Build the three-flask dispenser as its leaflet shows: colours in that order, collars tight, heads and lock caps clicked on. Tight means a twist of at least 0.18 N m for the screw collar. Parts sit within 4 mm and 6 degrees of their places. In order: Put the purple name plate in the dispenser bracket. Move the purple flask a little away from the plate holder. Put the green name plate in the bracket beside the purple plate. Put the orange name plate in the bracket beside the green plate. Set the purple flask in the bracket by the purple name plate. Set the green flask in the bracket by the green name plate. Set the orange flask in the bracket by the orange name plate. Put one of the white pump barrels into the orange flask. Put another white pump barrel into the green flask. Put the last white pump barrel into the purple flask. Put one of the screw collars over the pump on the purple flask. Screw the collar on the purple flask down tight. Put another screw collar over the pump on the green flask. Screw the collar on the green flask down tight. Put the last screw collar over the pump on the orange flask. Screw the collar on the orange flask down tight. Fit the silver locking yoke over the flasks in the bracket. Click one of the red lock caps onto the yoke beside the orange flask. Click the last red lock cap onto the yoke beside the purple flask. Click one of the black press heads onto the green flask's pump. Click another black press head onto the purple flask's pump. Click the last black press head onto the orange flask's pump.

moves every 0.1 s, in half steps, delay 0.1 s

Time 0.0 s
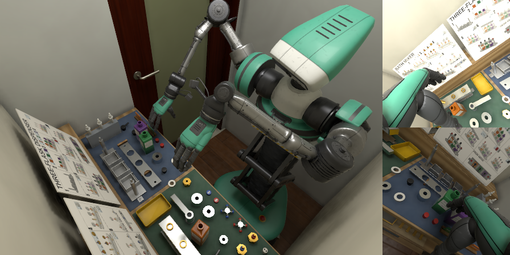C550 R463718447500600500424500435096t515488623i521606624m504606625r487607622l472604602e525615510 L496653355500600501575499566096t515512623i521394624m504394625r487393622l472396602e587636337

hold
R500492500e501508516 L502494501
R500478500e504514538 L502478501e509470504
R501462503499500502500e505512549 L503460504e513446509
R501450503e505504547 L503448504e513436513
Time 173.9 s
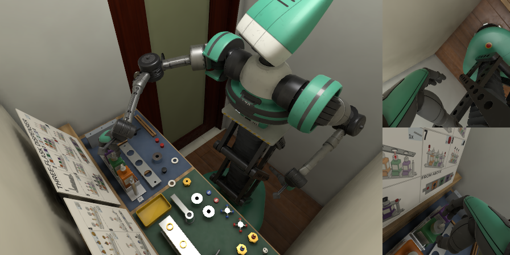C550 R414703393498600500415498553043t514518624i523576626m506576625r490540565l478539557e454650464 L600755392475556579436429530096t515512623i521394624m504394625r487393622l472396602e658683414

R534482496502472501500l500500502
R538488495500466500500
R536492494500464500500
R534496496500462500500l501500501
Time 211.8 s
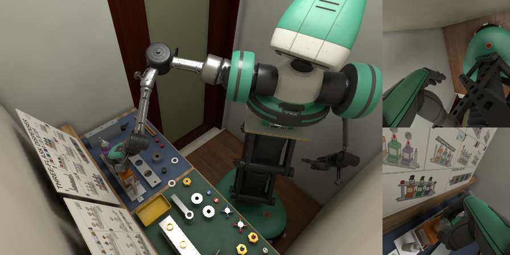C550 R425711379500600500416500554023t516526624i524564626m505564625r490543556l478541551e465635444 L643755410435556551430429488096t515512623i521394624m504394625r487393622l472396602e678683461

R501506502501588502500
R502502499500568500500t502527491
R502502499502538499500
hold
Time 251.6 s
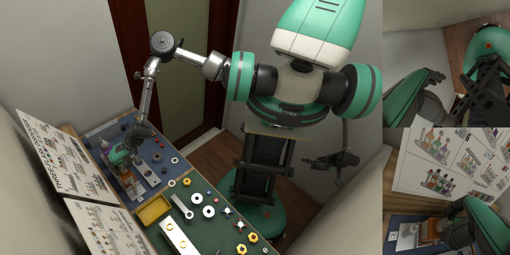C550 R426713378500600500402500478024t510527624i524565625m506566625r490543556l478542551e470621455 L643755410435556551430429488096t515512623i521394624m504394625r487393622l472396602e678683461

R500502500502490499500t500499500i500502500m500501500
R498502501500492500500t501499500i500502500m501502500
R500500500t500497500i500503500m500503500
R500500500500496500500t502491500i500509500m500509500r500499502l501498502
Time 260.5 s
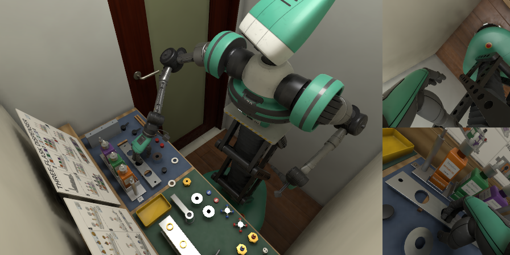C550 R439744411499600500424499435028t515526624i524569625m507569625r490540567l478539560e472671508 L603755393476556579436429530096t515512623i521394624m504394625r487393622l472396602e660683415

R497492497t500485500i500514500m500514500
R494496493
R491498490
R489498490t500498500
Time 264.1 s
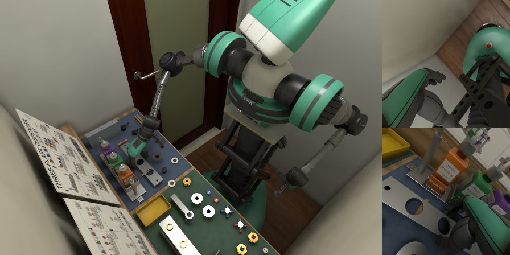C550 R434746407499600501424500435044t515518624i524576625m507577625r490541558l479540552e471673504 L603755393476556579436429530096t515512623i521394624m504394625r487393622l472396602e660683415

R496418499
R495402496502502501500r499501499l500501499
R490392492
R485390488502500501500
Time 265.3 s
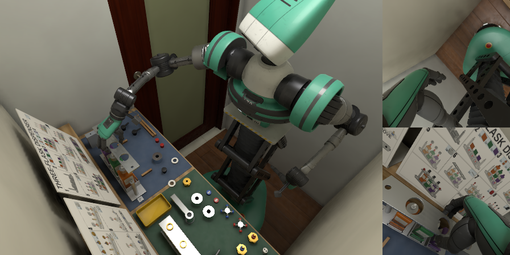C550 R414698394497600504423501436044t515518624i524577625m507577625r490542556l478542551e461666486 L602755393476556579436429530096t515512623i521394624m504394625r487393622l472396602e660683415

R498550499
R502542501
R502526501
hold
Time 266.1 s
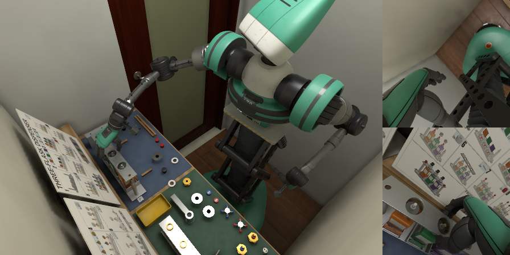C550 R413708393496600505423500436044t515518624i524577625m507577625r490542556l478542551e462669487 L603755393476556579436429530096t515512623i521394624m504394625r487393622l472396602e660683415

R502512501500504500500
R502514501
R502510501
R501508498
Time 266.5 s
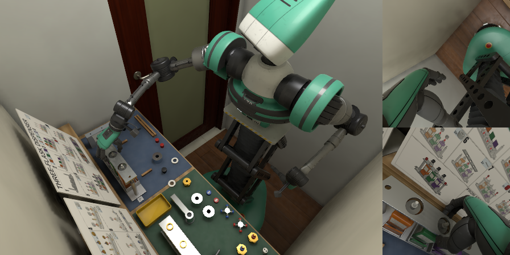C550 R413711393496600505422500437044t515518624i524577625m507577625r490542556l478542551e463670487 L602755393476556579436429530096t515512623i521394624m504394625r487393622l472396602e660683415

R503508499
hold
hold
hold
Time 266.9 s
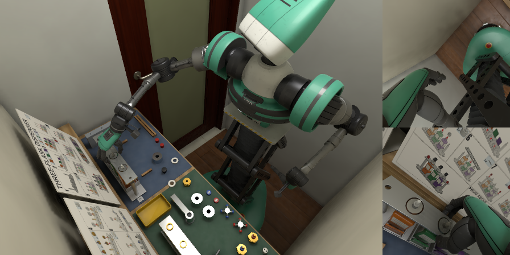C550 R413712393496600505422500437044t515518624i524577625m507577625r490542556l478542551e463670487 L603755393476556579436429530096t515512623i521394624m504394625r487393622l472396602e660683415

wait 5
R502500501501500503500
R502504501
R502508501
R500510500
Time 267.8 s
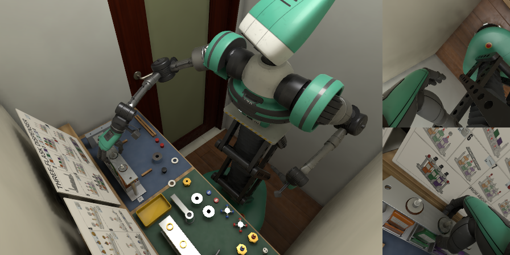C550 R413714393495600505422499437044t515518624i524577625m507577625r490542556l478542551e463671487 L603755393476556579436429530096t515512623i521394624m504394625r487393622l472396602e660683415

R500510500
R500508500
R500506500
R500506500
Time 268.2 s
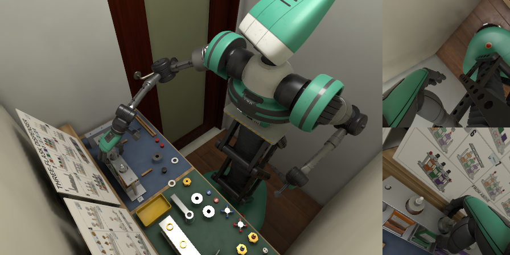C550 R413716393495600505422499437044t515518624i524577625m507577625r490542556l478542551e464671487 L602755393476556579436429530096t515512623i521394624m504394625r487393622l472396602e660683415

R500508500
R500508500
R502508501
R502506501
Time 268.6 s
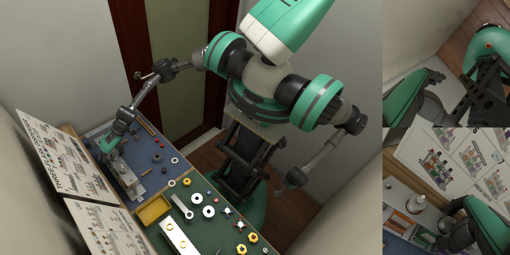C550 R413718393495600505422499437044t515518624i524577625m507577625r490542556l478542551e464672487 L603755393476556579436429530096t515512623i521394624m504394625r487393622l472396602e660683415

hold
R500500500
hold
hold
Rt502515497i499493499m500493498
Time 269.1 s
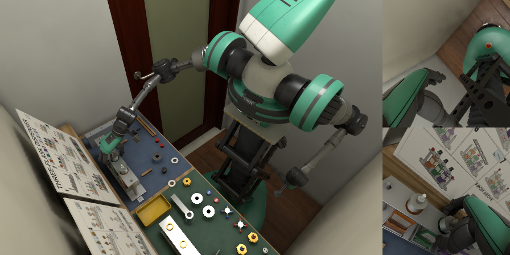C550 R413718393495600505422499437045t515517624i524577625m507577625r490542556l478542551e464672487 L603755393476556579436429530096t515512623i521394624m504394625r487393622l472396602e660683415

R500500500500498500500t501500500i500500501m500499500
Rt500499500i500501500m500501500
R502500501500500500500t499499500i500501500m500502500
R502498501500502500500t499499500i500502500m500502500
R500494500t500498500i500503500m500502500
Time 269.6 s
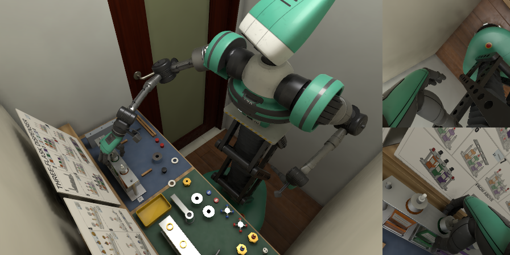C550 R413718393495600505422499437049t515515624i524579626m507580625r490542556l478542551e464672487 L603755393476556579436429530096t515512623i521394624m504394625r487393622l472396602e660683415

R500476500t500492500i500508500m500506500r500499504l501498502
R502456501t500503500i500497500m500497500r500498510l501497509
R505436504t500511500i500489500m500490500
R512428513i500488500m500488500
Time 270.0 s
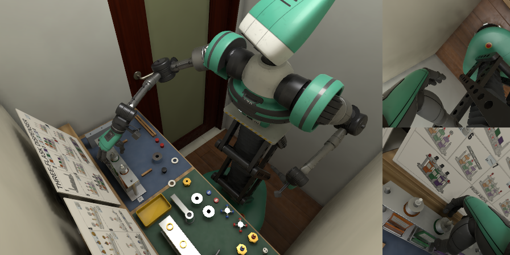C550 R413710394495600505422499437047t515516624i524578626m507578625r490540565l479539558e463670487 L603755393476556579436429530096t515512623i521394624m504394625r487393622l472396602e660683415

R535438532t500501500i500499500m500499500
R556456550499500497500t500508499i499496499m499496499r500500499l500500499
R570490564t499500500i500496500m500497500r501500500l501500500e515460582
R573520567499498497500t500504500m500495500
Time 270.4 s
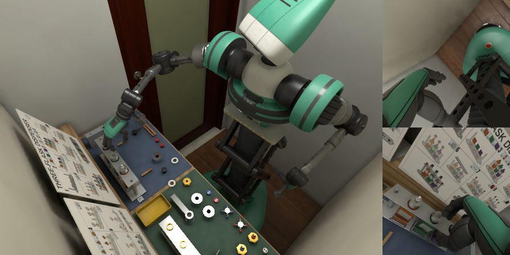C550 R424701403495600504422499437032t515524624i524571625m506571625r490540566l479539559e464663500 L603755393476556579436429530096t515512623i521394624m504394625r487393622l472396602e660683415

R574540566498498495500t500506499i500496499m500497499r500501500l501500500
R571550562t502519495i499491497m499492497r500500497l500500498
R567558561t500499500i499500500m500500501r499500500l499500500
R564562558499498497500t499494501i500503501m500502501r500500501
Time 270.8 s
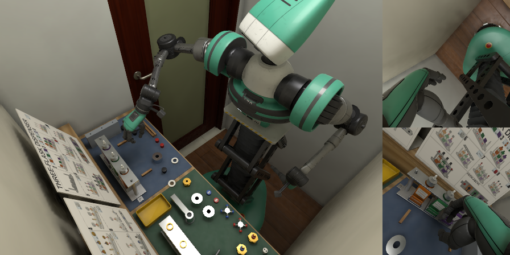C550 R439711416497600502423499437015t516535622i523564624m506565624r490540564l479539558e470652516 L603755393476556579436429530096t515512623i521394624m504394625r487393622l472396602e660683415

R563566555497498497500l500500501
R561568554
R556568550500500496500
R549568546
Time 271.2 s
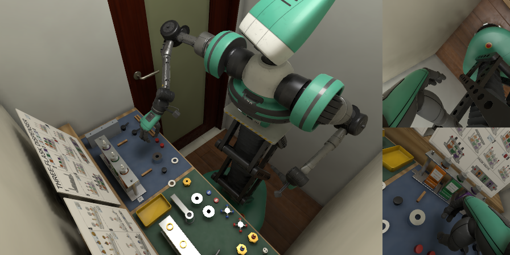C550 R452725428498600501423499436029t515525624i523569625m506569625r490540566l479539559e474642522 L603755393476556579436429530096t515512623i521394624m504394625r487393622l472396602e660683415

R535558532
R522544521
R509524510
R503508503500500500500
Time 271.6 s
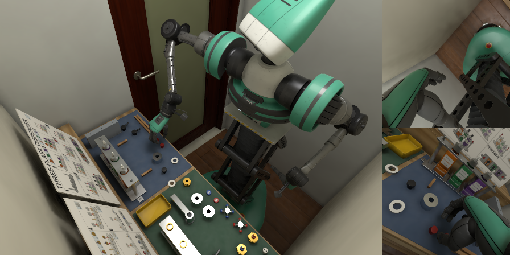C550 R458735433499600501423500436029t515525624i523569625m506569625r490540566l479539559e475643522 L603755393476556579436429530096t515512623i521394624m504394625r487393622l472396602e660683415

hold
hold
R498514499
R498528499
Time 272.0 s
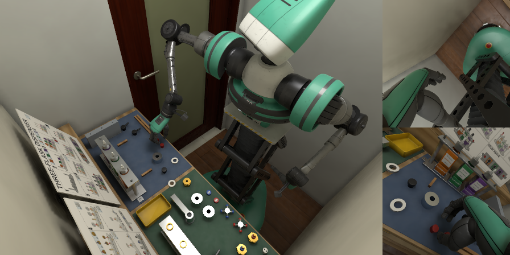C550 R458736433499600501423500436029t515525624i523569625m506569625r490540566l479539559e475643522 L603755393476556579436429530096t515512623i521394624m504394625r487393622l472396602e660683415

R501538498
R500538500498500499500t500502500i500498500m500498500
R502534501t500505500i500496500m500496500
R502528501i500496500m500496500
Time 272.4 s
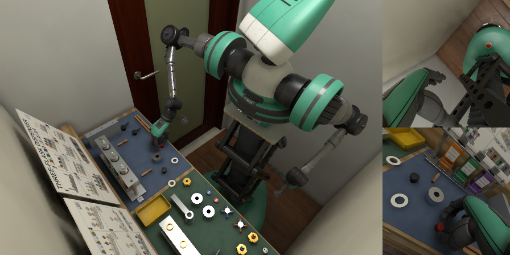C550 R458744433500600500423500436026t515527624i523567625m506567625r490540566l479539559e474649521 L603755393476556579436429530096t515512623i521394624m504394625r487393622l472396602e660683415

R500516500t500504500i500495500m500496500
Rt500503500i500495500m500496500
R501500498t500503500i500495500m500496500
Rt500503500i500495500m500496500
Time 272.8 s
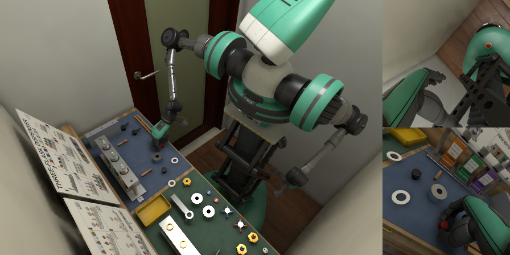C550 R458746433500600500423499436016t515531624i524562625m506562625r490540566l479539559e474651521 L603755393476556579436429530096t515512623i521394624m504394625r487393622l472396602e660683415

Rt500499500i500497500m500495500
Rt501500500i500499500m501500500
Rt501506499i499497499m500499499r500500499l500500499
Rt501513496i499495498m500497498r500500497l501500497
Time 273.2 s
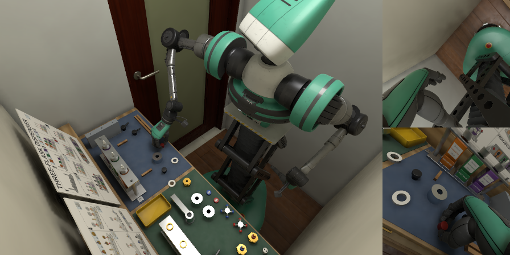C550 R458746433499600500423499436015t515530624i524560626m507561625r490540566l479539559e474651521 L603755393476556579436429530096t515512623i521394624m504394625r487393622l472396602e660683415

R498496499t501516495i499494497m499495497
R495478490t501514496m499494498r500500497
R491458473499500502500i499492497m499493497r500500497l501500497
R485446448497500503500i499492498
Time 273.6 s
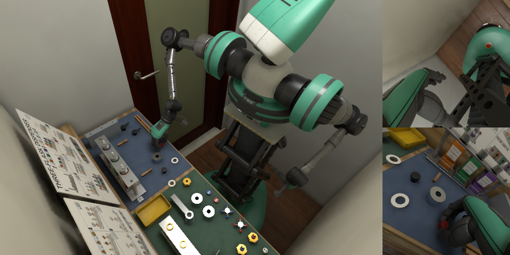C550 R457742430499600500423499436012t515533624i524560625m506560625r490540562l479539556e474651521 L603755393476556579436429530096t515512623i521394624m504394625r487393622l472396602e660683415

R478442428496500505500r500500497
R475440416496500505500m500494498r500500497l500500498
R472442413495500507500
R473444411493500508500e483554449
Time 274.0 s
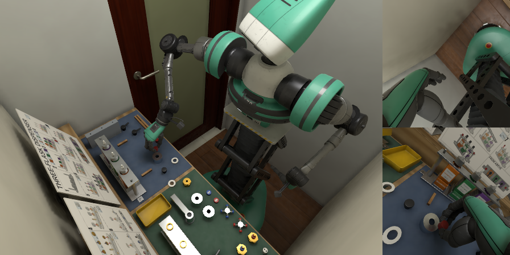C550 R452729413495600497423494436011t514533624i524559625m506560625r491540559l479539553e472661514 L603755393476556579436429530096t515512623i521394624m504394625r487393622l472396602e660683415

R473446411493498508500t503513496r499501498l500501499e482550440
R473448411493500508500e482548432
R472448409493500508500
R472450409493500508500r500501499l500501499
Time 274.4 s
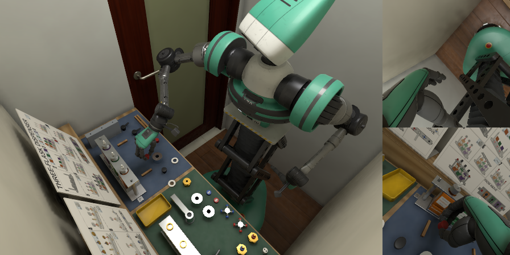C550 R445718394490599492424487436011t514533624i524559625m506559625r490541557l479540552e468671500 L603755393476556579436429530096t515512623i521394624m504394625r487393622l472396602e660683415

R472452409493500508500
R474458409493500506500
R474464414495500507500r500501499l500501499
R479478430496500505500
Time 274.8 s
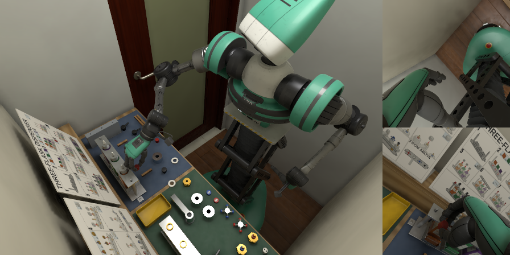C550 R439709374485598488425481437011t514533624i524559625m506559625r490542557l478541551e465677481 L603755393476556579436429530096t515512623i521394624m504394625r487393622l472396602e660683415

R484494450497500503500
R491502473
R496500492
hold
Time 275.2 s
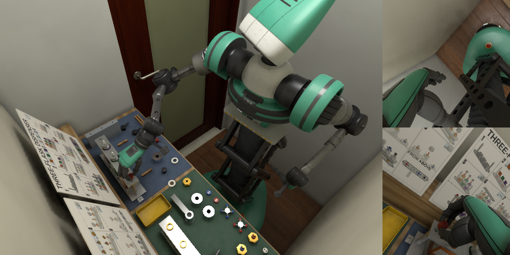C550 R437708367484598487425479437011t514533624i524559625m506559625r490542556l478542551e466678474 L603755393476556579436429530096t515512623i521394624m504394625r487393622l472396602e660683415

hold
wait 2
R500502500
R501506503
R502510505498500499500
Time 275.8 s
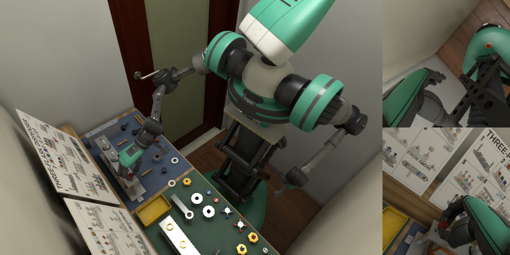C550 R437709367484598487425479437011t514533624i524559625m506559625r490542556l478542551e466678475 L603755393476556579436429530096t515512623i521394624m504394625r487393622l472396602e660683415

R502512505
R501510503498500499500
R500510500
R499508497
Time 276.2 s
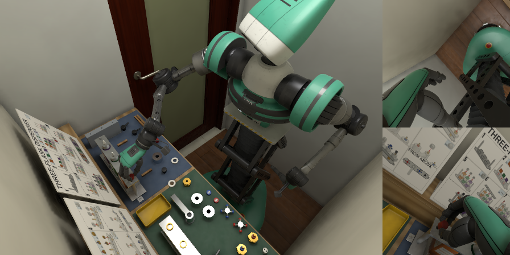C550 R437711368484598485425479437011t514533624i524559625m506559625r490542556l478542551e466679476 L603755393476556579436429530096t515512623i521394624m504394625r487393622l472396602e660683415

R497506497
R495502496e497494497
R493502495504500495500
R493502495510500489500
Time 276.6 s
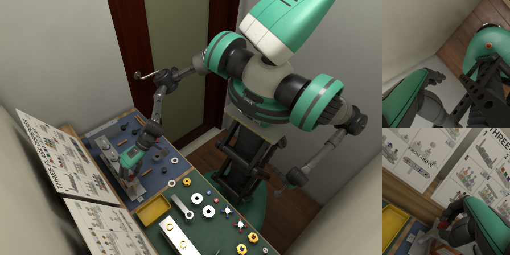C550 R437712367485598486425479437011t514533624i524559625m506559625r490542556l478542551e466678475 L603755393476556579436429530096t515512623i521394624m504394625r487393622l472396602e660683415

R496500494512500485500
R498500495514500484500
R497500497515500482500
R496504499513500483500t504513496i498492497r500501500
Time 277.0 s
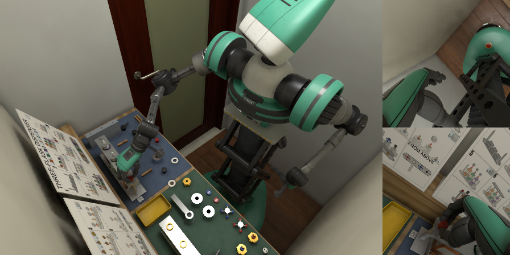C550 R436712367496600495424494436011t514533624i524559625m506559625r490542556l478542551e465676469 L603755393476556579436429530096t515512623i521394624m504394625r487393622l472396602e660683415

R498508499507500492500
R500508500
R500504500
hold
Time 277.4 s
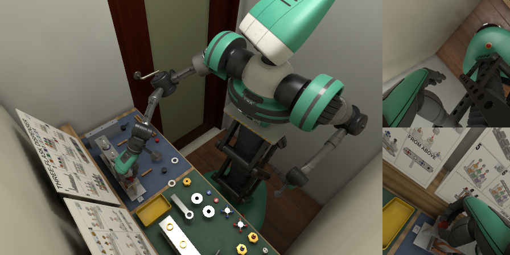C550 R436714367501600500423501436011t515533624i524559625m506559625r490543556l478542551e465676467 L603755393476556579436429530096t515512623i521394624m504394625r487393622l472396602e660683415

hold
R500502500t502518494i497489496m500493497l500500501
Rt504531486i496483493m500487493r500500501
R500506500t506542476i496477489m499481489
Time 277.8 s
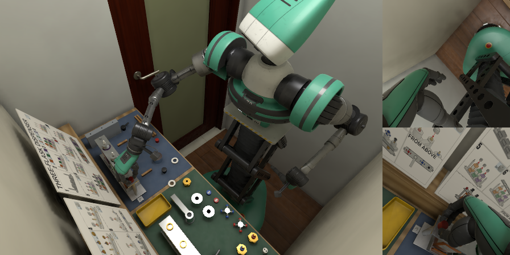C550 R436714367501600500423501436010t515534624i523559625m506559625r490543556l478542551e465676467 L603755393476556579436429530096t515512623i521394624m504394625r487393622l472396602e660683415

R500510500i496476489
R502514501r499500499
R503518499
R503524499t508540477l501500499
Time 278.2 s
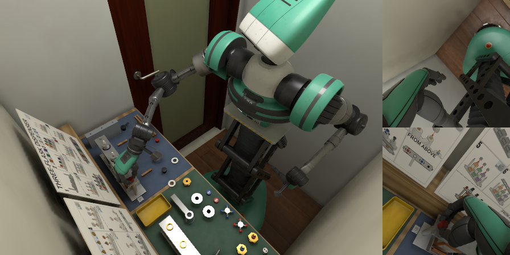C550 R435715367500600499423500436009t512535623i525558625m510560625r490543556l478542551e465677467 L603755394476556579436429531096t515512623i521394624m504394625r487393622l472396602e660683415

R503530499
R502536501t513540477
R499538502t512540478i495482491
R499538502
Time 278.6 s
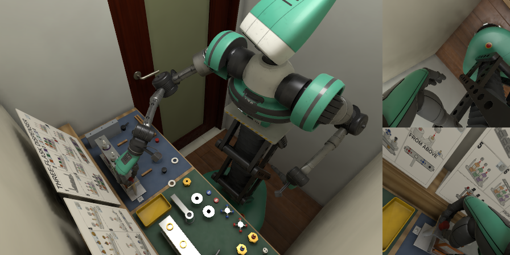C550 R436716366499600498423498436007t507535623i524555624m510560624r489543556l478542551e466677467 L603755394476556579436429531096t515512623i521394624m504394625r487393622l472396602e660683415

R499536504
R498524506
R498512506
R498500506
